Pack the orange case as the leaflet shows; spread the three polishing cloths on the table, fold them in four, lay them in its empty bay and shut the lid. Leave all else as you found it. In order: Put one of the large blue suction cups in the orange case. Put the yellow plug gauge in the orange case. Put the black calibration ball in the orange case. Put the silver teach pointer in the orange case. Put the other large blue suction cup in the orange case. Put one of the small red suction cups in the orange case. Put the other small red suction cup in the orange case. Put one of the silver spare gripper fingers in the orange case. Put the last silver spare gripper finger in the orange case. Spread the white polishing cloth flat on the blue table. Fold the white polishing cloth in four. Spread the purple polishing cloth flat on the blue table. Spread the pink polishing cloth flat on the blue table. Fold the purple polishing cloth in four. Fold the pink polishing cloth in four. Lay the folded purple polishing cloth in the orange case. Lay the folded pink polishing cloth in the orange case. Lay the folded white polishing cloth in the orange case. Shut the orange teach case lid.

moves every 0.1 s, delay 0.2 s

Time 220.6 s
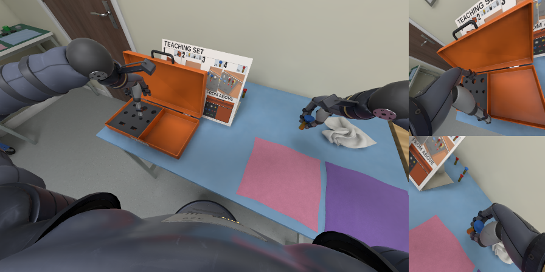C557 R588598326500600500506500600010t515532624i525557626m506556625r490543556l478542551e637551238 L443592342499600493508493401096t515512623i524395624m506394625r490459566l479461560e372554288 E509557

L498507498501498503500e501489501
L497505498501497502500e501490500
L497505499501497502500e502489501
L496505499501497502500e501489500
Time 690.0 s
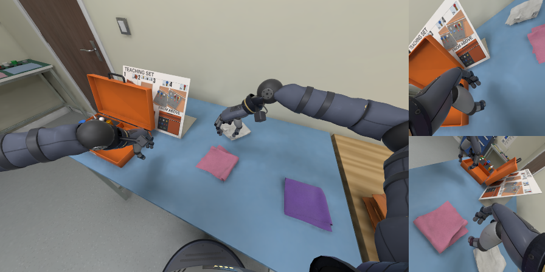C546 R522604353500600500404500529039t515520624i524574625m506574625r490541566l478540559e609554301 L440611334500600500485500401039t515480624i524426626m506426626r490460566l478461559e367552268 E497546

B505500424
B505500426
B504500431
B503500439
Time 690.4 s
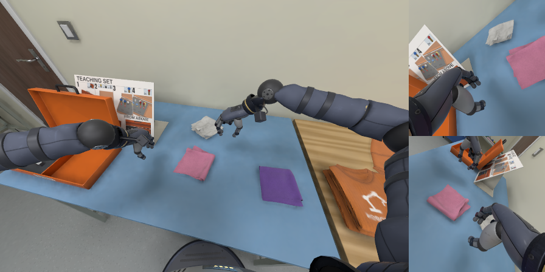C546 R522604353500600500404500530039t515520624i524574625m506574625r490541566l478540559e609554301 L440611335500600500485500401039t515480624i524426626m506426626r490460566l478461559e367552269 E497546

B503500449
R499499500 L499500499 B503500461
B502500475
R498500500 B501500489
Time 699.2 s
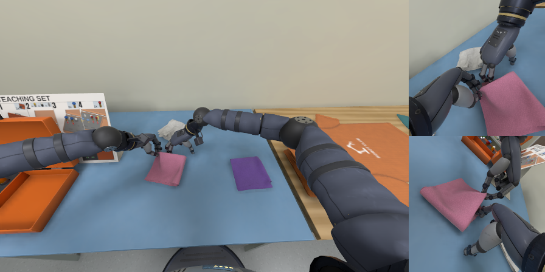C546 R470633349501600500400501493089t515495624i523599626m506598625r490541566l478540559e564571320 L446622341523597494485497401000t515457622i523442625m506444624r490457556l478458551e369558272 E497546

Le499499500
R500500500500500500500 L500500500
hold
R500500499
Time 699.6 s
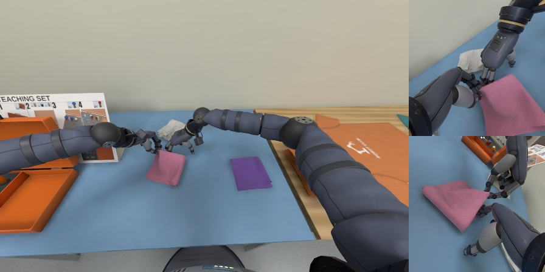C546 R471633349501600500400501493089t515495624i524598625m506598625r490541566l478540559e564572320 L446621342523597493484497401000t515457622i523442625m506444624r490457556l478458551e369557272 E497546

hold
R500500500i499501500
hold
L500499500500501500500
L500497502500503500500
L500495505500505500500
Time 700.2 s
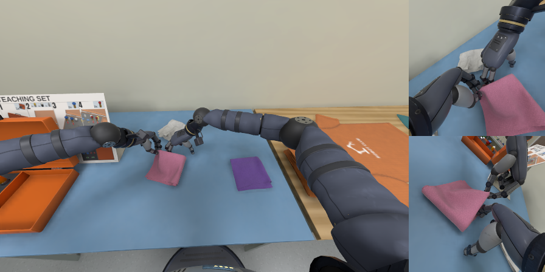C546 R470633349501600500400501493089t515495624i524599625m506598625r490541566l478540559e564572320 L446621342523597493484496401000t515457622i523442625m506444624r490457556l478458551e369557272 E497546

R500500500500499500500 L501494506501505500500
L501494506501504500500
L501496503500503500500
hold
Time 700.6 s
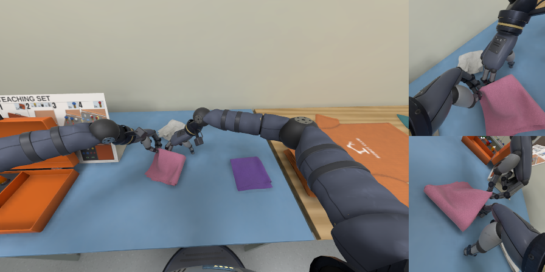C546 R470633349501600500400501492089t515495624i523599625m506598625r490541566l478540559e564572320 L446619343523597492478497403000t515457622i523442625m506444624r490457556l478458551e369556272 E497546

R501497501 L500500500
R503492504t500501500i500499500m500499500
R507486509t500506501i500496501m500497500
R512481513t500504500i500496500m500496500
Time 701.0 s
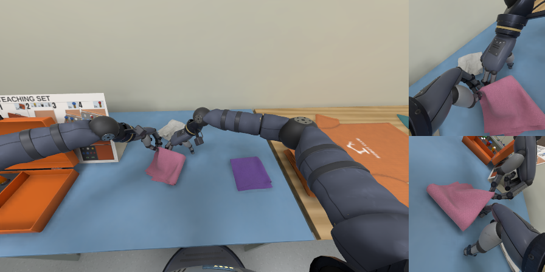C546 R470633349501600500400501492089t515495624i523599625m506598625r490541566l478540559e564572320 L447618344523597491475497403000t515457622i523442625m506444624r490457556l478458551e369556273 E497546

R522475513t500505500i500495500m500495500 L502501500500501501500
R532472510t500507500i500492500m500491500e526484497 L503503501500502502500
R541473504t500501500i500499500m500499500e535484494 L505506502501502503500
R546476498t500506500i500497500m500497500r500500499l501500499e540488490 L507509502502502504500
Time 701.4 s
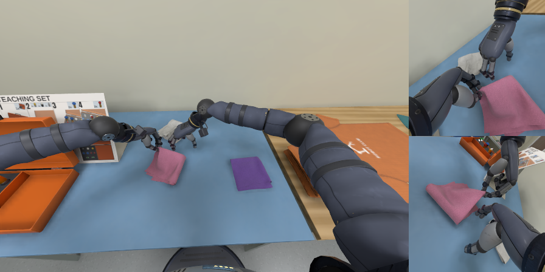C546 R476625354501600500400501492080t515500625i523594625m506594625r490541566l478540559e568568320 L447618344522597491475497403000t515457622i523442625m506444624r490457556l478458551e370556273 E497546

R547481494t500505500i500494500m500494500r500499500l501500500e544491485 L507511502502503506500
R546487491t500510500i500488500m500488500e542493483 L506513503502503507500
R540492491t500510500i500488500m500488500r500500501e536496483 L504515504502502507500
R532495492t500510500i500490500m500490500e527497486 L502516503502502506500
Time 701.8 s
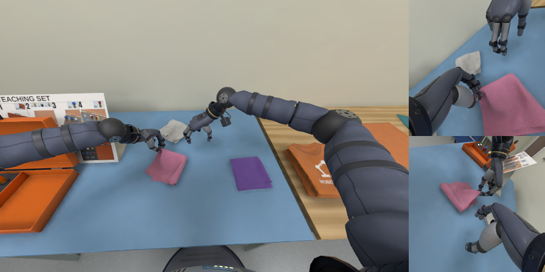C546 R494615354500600501400501492068t515506625i523589625m506589625r490540565l479540559e584563316 L449622345516598492471497404000t515457622i523442625m506444624r490457556l478458551e372556277 E497546

R521498495t500508500i500495500m500495500 L500514503502502506500
R512499497t500502500i500497500m500497500 L499511502502501505500
R505500499t500498500m500499500 L499506501
Rt500503499i500497499m500497499r500500499
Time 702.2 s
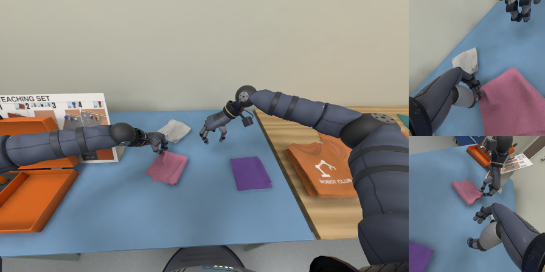C546 R508612351500600501400501492043t515517625i523575625m506575625r490540566l479540559e596561310 L449628347506600494469497405000t515457622i523442625m506444624r490457556l478458551e374558281 E497546

Rt500502500i500499500m500499500r499500500
R501500499t500506499i500498500m500498500r500500499 L501500500e501495502
Rt500501500i500501500m500501500r500500501 Le501495502
Rm500501500
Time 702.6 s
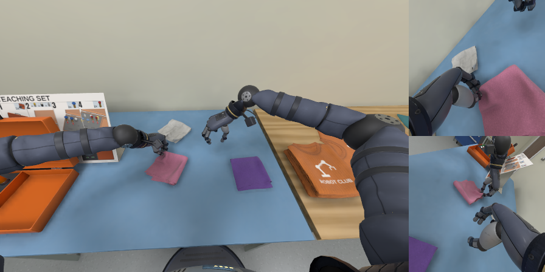C546 R510612351501600500400501492039t515519624i523573625m506573625r490540566l479540559e597561310 L449630347504600495469497405000t515457622i523442625m506444624r490457556l478458551e375559282 E497546

R499500500t500498500 L499499500
L499499500
hold
L500499499
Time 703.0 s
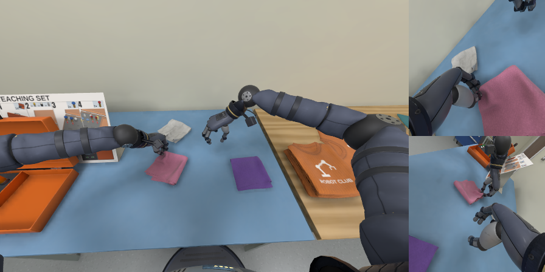C546 R510612350501600500400501492039t515520624i523574625m506574625r490540567l479540559e597561310 L449629347504600496468497405000t515457622i523442625m506444624r490457556l478458551e375557282 E497546

L501496498500500501500
L501491497501501503500
L501485495503503505500
L501479493504504507500
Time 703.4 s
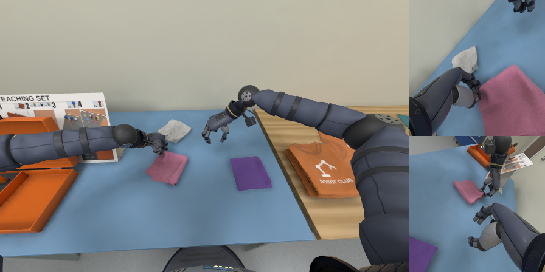C546 R510612351501600500400501492040t515519624i523574625m506574625r490540567l479540559e597561310 L449629347503600496469497405000t515457622i523442625m506444624r490457556l478458551e375557282 E497546

L502473491505505508500
L502469489505506509500
L500468489505507509500
L499468489505509509500
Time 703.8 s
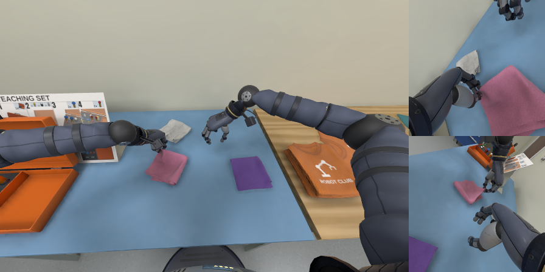C546 R510612351501600500400501492040t515519624i523574625m506574625r490540567l479540559e597561310 L449620344494600501464499407000t515457622i523442625m506444624r490457556l478458551e375553281 E497546

R500499500 L497469490505511508500
L495470491505512507500e494485487
L493471491504513506500e493486484
L492472491504513506500e490489481
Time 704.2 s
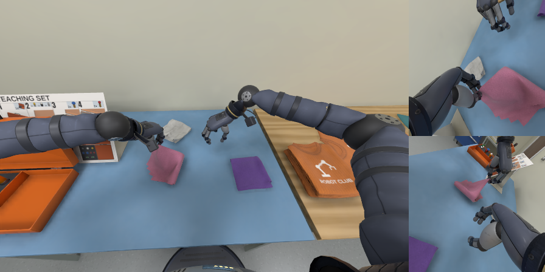C546 R510612351501600500400501492040t515519624i523574625m506574625r490540567l479540559e597561310 L449607340482598511452501412000t515457622i523442625m506444624r490457556l478458551e373547278 E497546

L491473492504514505500
L491474493504514505500
L490474493504514504500
L490474493504514504500
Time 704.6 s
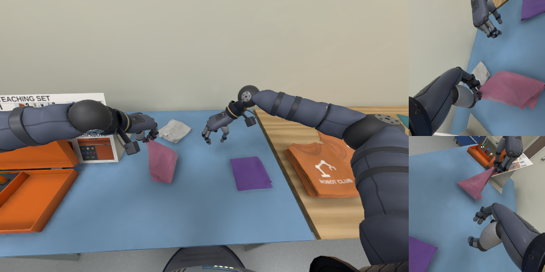C546 R510612351501600500400501492040t515519624i523574625m506574625r490540567l479540559e597561310 L445595337477595521436501424000t515457622i523442625m506444624r490457556l478458551e369543270 E497546

L490475493504514504500
L491476493504514504500
L490478493504514503500
L490479493504515502500
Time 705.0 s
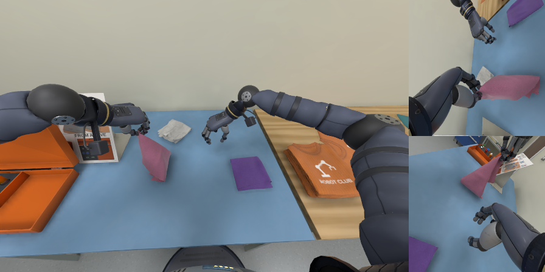C546 R510612351501600500400501492040t515519624i523574625m506574625r490540567l479540559e597561310 L441584334477592532421501439000t515457622i523442625m506444624r490457556l478458551e366542261 E497546

R500500500 L490480493504515502500
L490481493504515502500
L490483493504515501500
L490483494504514501500
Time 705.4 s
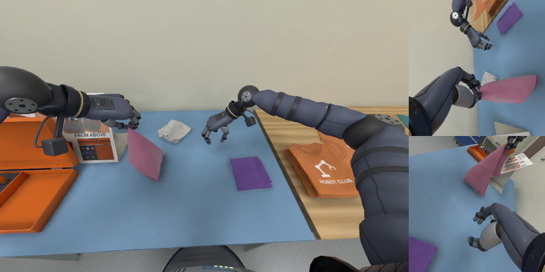C546 R510612351501600500400501492040t515519624i523574625m506574625r490540567l479540559e597561310 L437574331481589543410501457000t515457622i523442625m506444624r490457556l478458551e363544253 E497546

L490483494504514501500
L490483494504515501500
L490484494504515501500
L490484494504515501500
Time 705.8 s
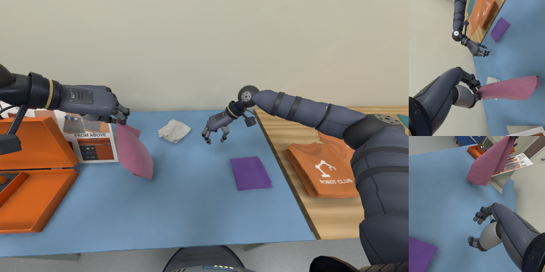C546 R510612351501600500400501492040t515519624i523574625m506574625r490540567l479540559e597561310 L433567329490585551403502477000t515457622i523442625m506444624r490457556l478458551e361547247 E497546

L489483494504515501500
L490484494504514501500
L491486495503513501500
L493488496503511501500
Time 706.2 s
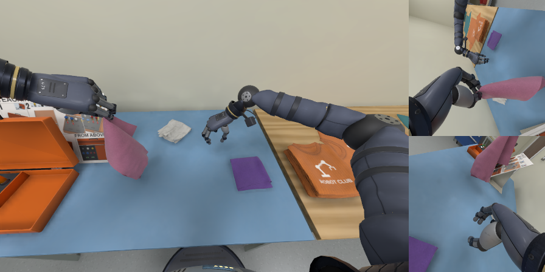C546 R510612351501600500400501492040t515519624i523574625m506574625r490540567l479540559e597561310 L429560326501582557400501500000t515457622i523442625m506444624r490457556l478458551e360548244 E497546

L495491497502508500500
L496494497501505500500
hold
L499498500500501500500
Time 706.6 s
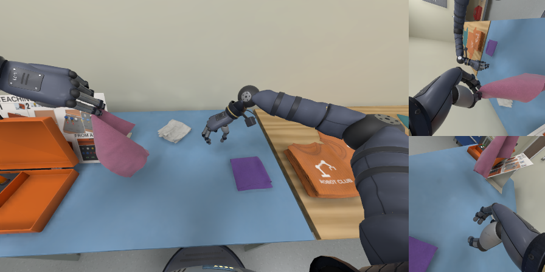C546 R510612351501600500400501492040t515519624i523574625m506574625r490540567l479540559e597561310 L426554325510579560401500516000t515457622i523442625m506444624r490457556l478458551e360549243 E497546

L500499500
hold
hold
L500500500
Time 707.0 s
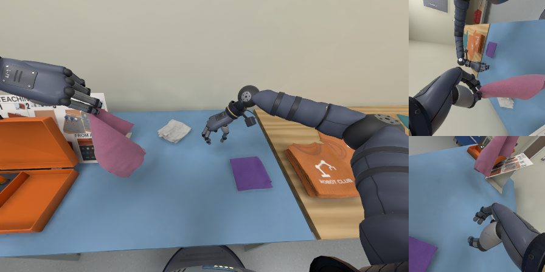C546 R510612351501600500400501492040t515519624i523574625m506574625r490540567l479540559e597561310 L426553324512579560402500519000t515457622i523442625m506444624r490457556l478458551e360549243 E497546

hold
hold
hold
hold
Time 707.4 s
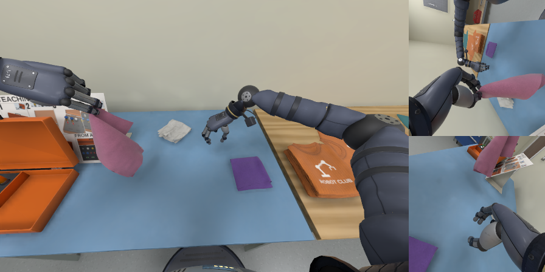C546 R510612351501600500400501492040t515519624i523574625m506574625r490540567l479540559e597561310 L426553324512579560402500518000t515457622i523442625m506444624r490457556l478458551e360549243 E497546

hold
hold
hold
hold
